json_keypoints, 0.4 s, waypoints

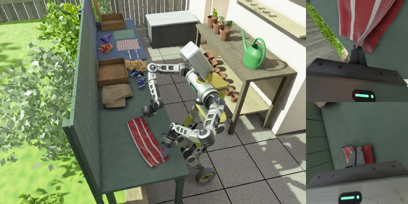R 498 -119 839, 64 -30 -71, -76 -9 -64, 2. L 448 292 839, 55 44 -71, -76 -9 -65, 2. Base. Camera 769 1112 2112, -22 -71 -66, -95 32 -3
{"right": {"points": [421.3, -82.7, 924.3, 506.1, -117.9, 846.2, 489.4, -119.8, 832.1]}, "left": {"points": [381.9, 239.1, 923.6, 439.9, 291.4, 831.8, 456.5, 293.4, 846.0]}, "base": [0.0, 0.0, 0.000]}

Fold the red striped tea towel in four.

{"right": {"points": [420.1, -82.9, 921.6, 504.3, -118.3, 843.2, 489.2, -120.0, 830.2]}, "left": {"points": [380.9, 239.2, 921.8, 439.6, 291.5, 830.6, 454.8, 293.3, 843.7]}}
